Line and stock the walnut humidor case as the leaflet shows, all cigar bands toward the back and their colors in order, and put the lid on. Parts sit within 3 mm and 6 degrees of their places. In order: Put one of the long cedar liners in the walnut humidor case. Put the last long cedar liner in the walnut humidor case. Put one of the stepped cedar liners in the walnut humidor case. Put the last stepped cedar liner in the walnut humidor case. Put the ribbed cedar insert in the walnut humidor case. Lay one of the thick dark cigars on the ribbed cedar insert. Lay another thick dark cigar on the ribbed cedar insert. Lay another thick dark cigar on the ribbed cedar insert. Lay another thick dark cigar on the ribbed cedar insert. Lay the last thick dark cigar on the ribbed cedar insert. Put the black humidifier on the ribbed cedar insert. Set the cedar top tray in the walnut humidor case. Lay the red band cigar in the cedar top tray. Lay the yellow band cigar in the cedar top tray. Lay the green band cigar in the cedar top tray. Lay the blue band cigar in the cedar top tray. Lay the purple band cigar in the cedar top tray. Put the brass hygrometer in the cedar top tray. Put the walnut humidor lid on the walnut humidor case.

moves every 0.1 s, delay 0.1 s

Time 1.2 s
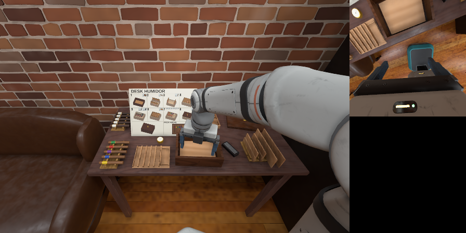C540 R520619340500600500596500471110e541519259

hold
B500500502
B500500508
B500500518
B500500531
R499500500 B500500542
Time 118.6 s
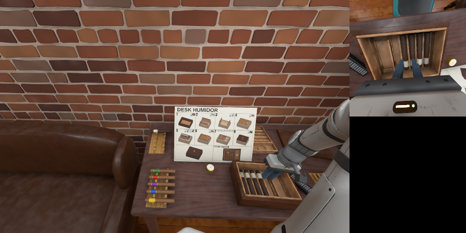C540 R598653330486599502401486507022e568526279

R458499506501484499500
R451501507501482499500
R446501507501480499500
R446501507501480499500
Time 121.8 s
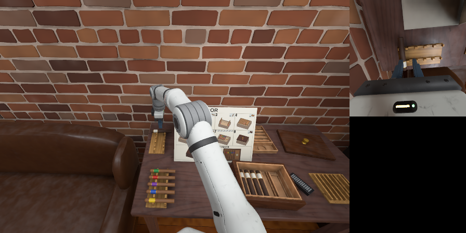C540 R476655414500600500497500400025e511572331

R500514505
R500508502
R500503500
hold
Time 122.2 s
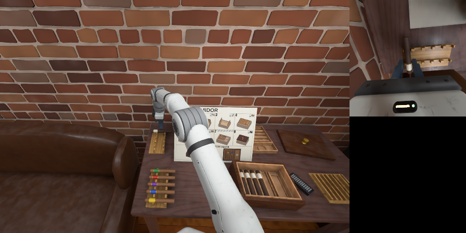C540 R476661418500600500497500400025e510578334

R500500500
hold
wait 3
R498509500
R497518499
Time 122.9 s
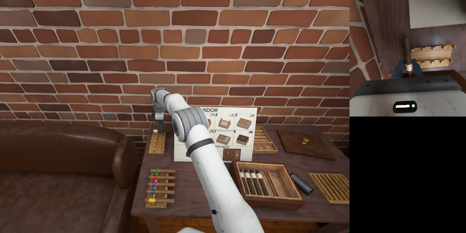C540 R476661418500600500497500400025e510578334

R497520500
R499517500
R500513500
R500510499
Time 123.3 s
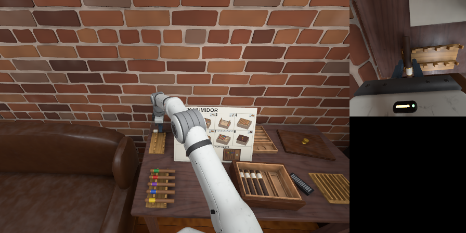C540 R475669418500600500497500400025e509582336

R500506499
R500502500
hold
R500499500500500500489
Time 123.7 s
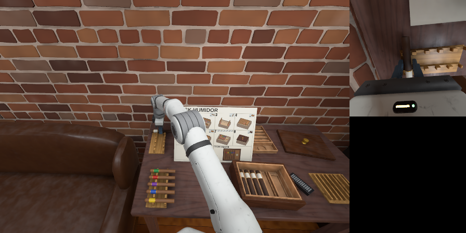C540 R475672418500600500497500400025e509583336

hold
hold
hold
hold
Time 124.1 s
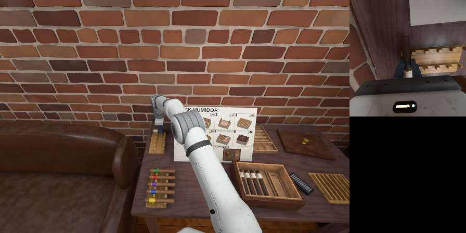C540 R475672418500600500497500400019e509583336

R500500500500500500494
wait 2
R500490499
R499480498
R496469493
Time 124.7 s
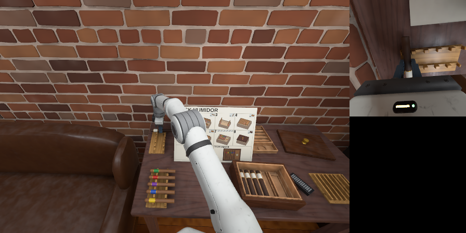C540 R475669417500600500497500400019e509583336

R493465489
R493464489
R494467490
R497478489
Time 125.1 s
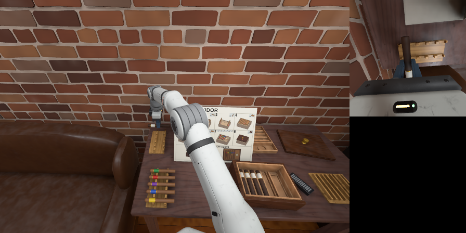C540 R473654414500600501497501400019e509573332

R499487485
R499494475
R499498462
R499499452
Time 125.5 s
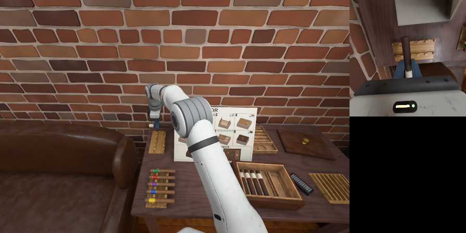C540 R472650405500600500497500400019e510564326

R499499448
R500500446
R502500446499501500500
R508500447499503501500
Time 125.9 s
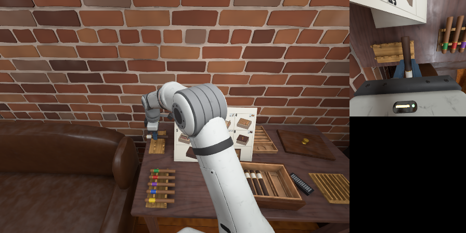C540 R472650382500600501497501400019e511548312

R516500449499506501500
R526500454499510500500
R534500460499513500500
R542500469498515501500
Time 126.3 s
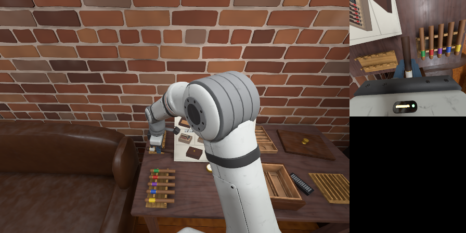C540 R480650361499600500486500401019e516536298

R548500476498517501500
R551501483499518500500
R552501487499518500500
R553501488499518501500
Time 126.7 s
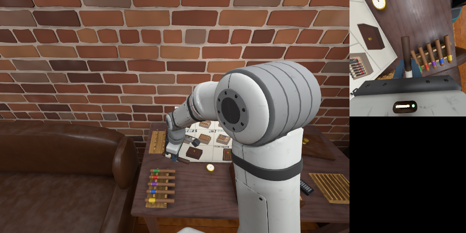C540 R501650351497600499461498408019e527528290

R553501489499518501500
R553501489499519500500
R552501489499519500500
R553501489499518500500
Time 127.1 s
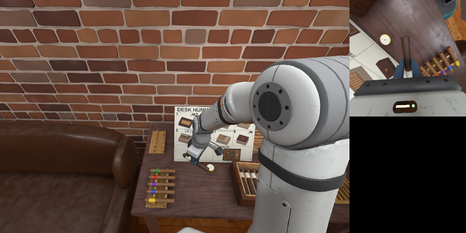C540 R524651346495600498437496423019e537525285

R553501489499518500500
R553501489499518500500
R553500490499519500500
R553500490499519500500
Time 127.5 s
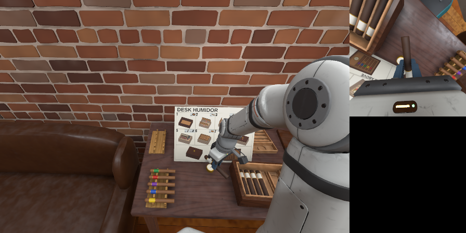C540 R547651341493600499418494443019e546523281

R553501489498518500500
R553501489498518500500
R554501490499518500500
R554501490499519500500
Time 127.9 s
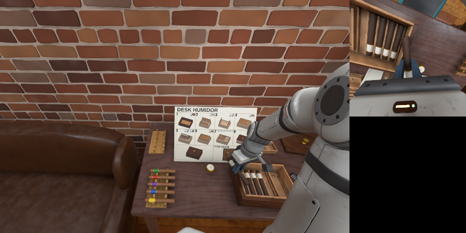C540 R570652336491600499406491468019e554523279

R553501490499519500500
R552501490499518500500
R549501491499516500500
R539501493499513500500
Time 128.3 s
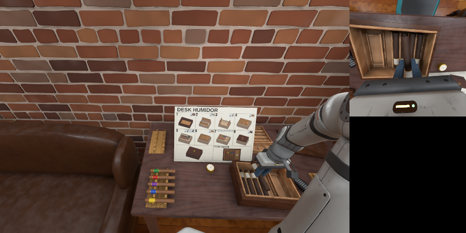C540 R592652332490599500401490496019e563525279

R528500496499509500500
R517500497499506499500
R510500499
R504500500500501500500
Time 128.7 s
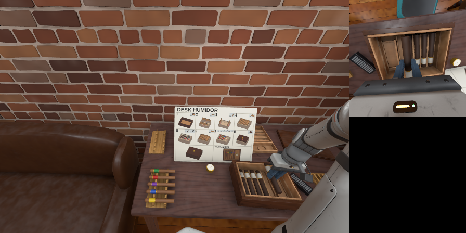C540 R603653330490600501401490508019e569526279

hold
hold
hold
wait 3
R500509500
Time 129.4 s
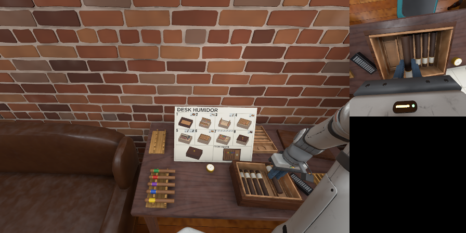C540 R604653330490599501401490509019e570526280

R501518500
R501523500500499500500
R501523500
R501520500
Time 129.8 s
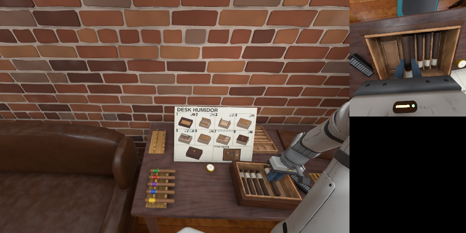C540 R604659330490599500401490508019e573529283

R501515500
R501511500
R500508500
R500504500
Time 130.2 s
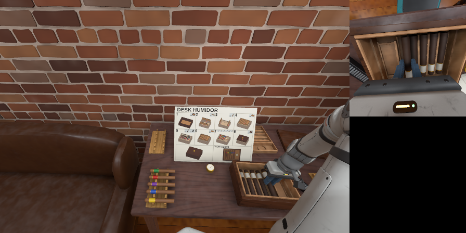C540 R604666330490599501401490508019e577532288

R500501500
hold
hold
R500500500500500500510
R500500500500500500503
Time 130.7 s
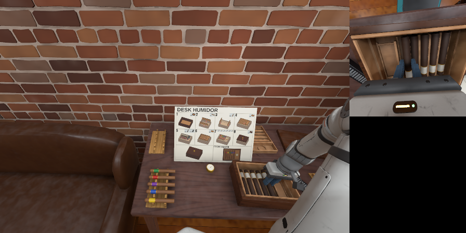C540 R604667330490599501401490508019e577532288

hold
hold
hold
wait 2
R499498500
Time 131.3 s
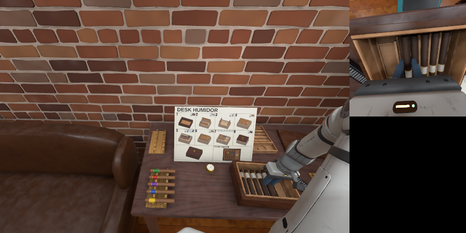C540 R604667330490599501401490508022e577532288

R498496500
R499491500
R499484500
R500474500
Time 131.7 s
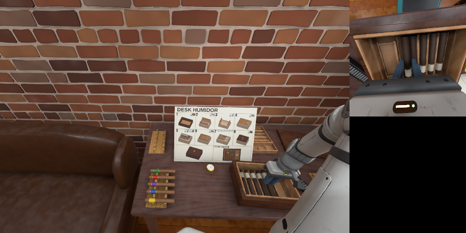C540 R604665330490599501401490508022e576531287

R501467500500498500500
R505471500500492500500
R510480500500486500540
R516490501501478500540
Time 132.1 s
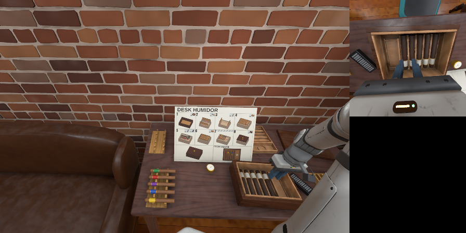C540 R605652330490600500400490500022e571527281

R520497501501472499540
R523500502502469499540
R524501502502468499540
R524502501501467499540
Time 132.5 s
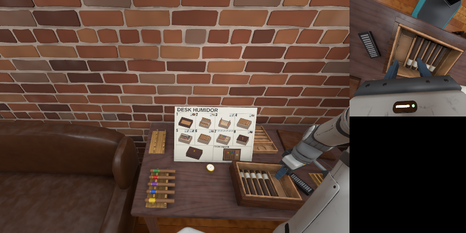C540 R614651331492600499409492459055e573528281

R523502502501467499540
R523502502502467499540
R523502501502467499533
R524502502502467499500
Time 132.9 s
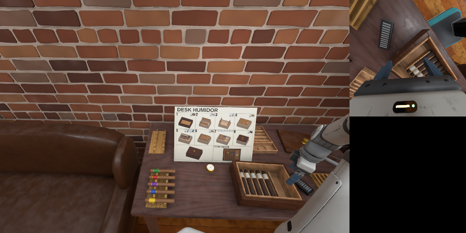C540 R625652331494600497440494420091e579531283

R524502502502467499500
R524502502502466499500
R523502502501466499500
R524503502501467499500
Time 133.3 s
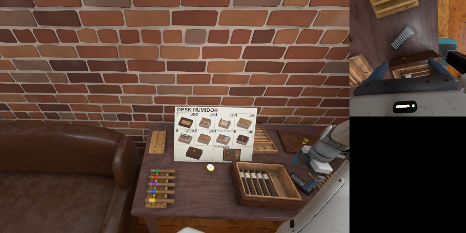C540 R635653332497600498487497401110e584534285

R523505502502468499500
R522511502502469499500
R519518502502472499500
R513522502501481499500
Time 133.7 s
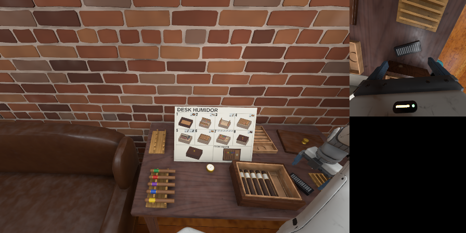C540 R645657333499600499534500406110e590538287

R507521500501490499500
R503515500
R501509500
hold
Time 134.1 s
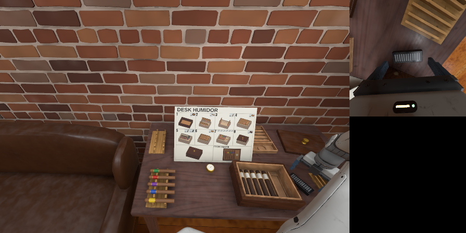C540 R648664333500600500546500411110e595542289

hold
hold
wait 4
R499508500
R499515500500501500500
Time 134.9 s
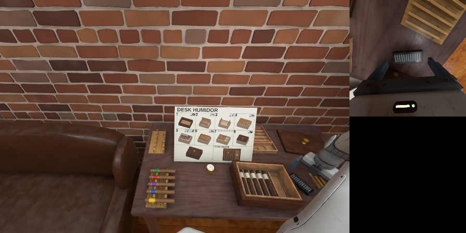C540 R648665333500600500546500411110e595543290

R500518501
R500517500500501500500
R500515500
R500512500
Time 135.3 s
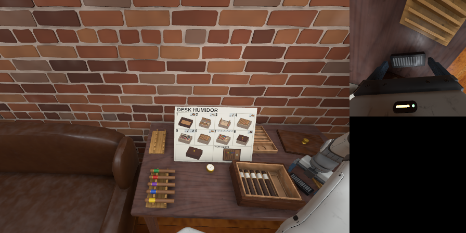C540 R647672334500600500545500411110e598546292

R500507500
hold
hold
R500499500500500500478
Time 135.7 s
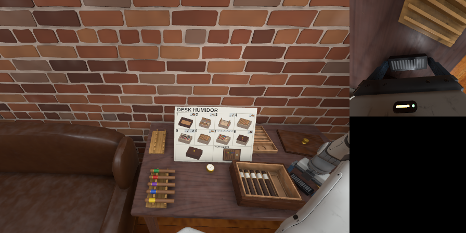C540 R647675334500600500545500411110e600548293

hold
R500500500
hold
hold
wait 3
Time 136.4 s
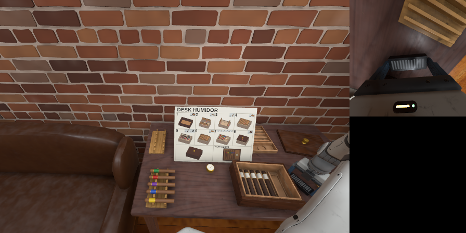C540 R647675334500600500545500411100e600548293

hold
hold
R500491500
R500480500
R500468500
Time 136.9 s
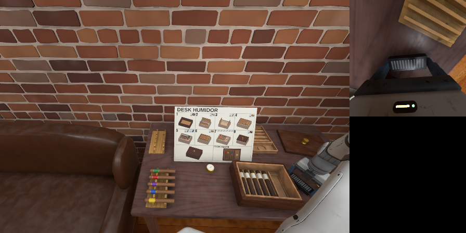C540 R647674334500600500545500411099e599547293

R500461500
R497459499500502500500
R493462498500504500500
R485471497500507500500
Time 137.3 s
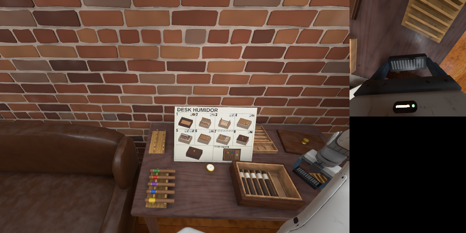C540 R647659334500600500544500410099e592540288

R477482497500511500500
R467492495500516500500
R460499494500520500500
R458502493500521500500
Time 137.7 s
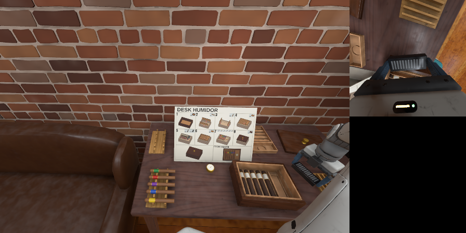C540 R637650332500600500528500404099e583533283

R459502494500520501500
R468502495500516501500
R478501496500512500500
R486501498500507500500
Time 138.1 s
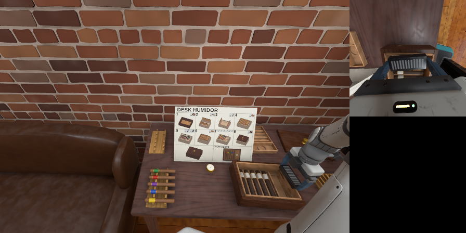C540 R621651329500600500500500400099e574528280

R492500499500504501500
hold
R499500500
hold
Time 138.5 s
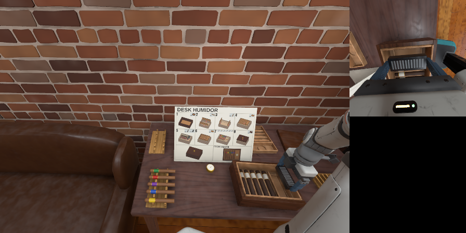C540 R616651329500600500492500400099e572527279

hold
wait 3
R501509500
R501518500
R501525500
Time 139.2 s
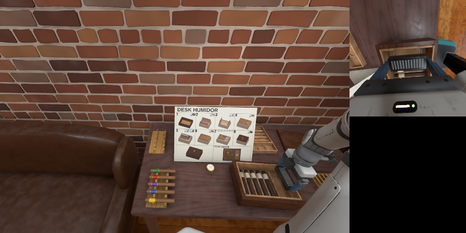C540 R617654329499600500492500400099e573528280

R500526500
R499523500
R499519500
R499514500
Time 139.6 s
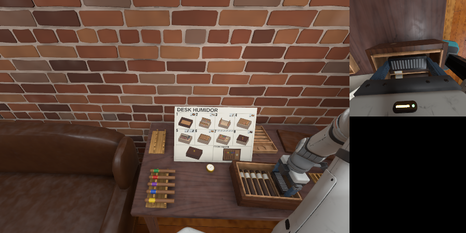C540 R616665329499600500492500400099e578532286

R500511500
R500509500
R500507499
hold
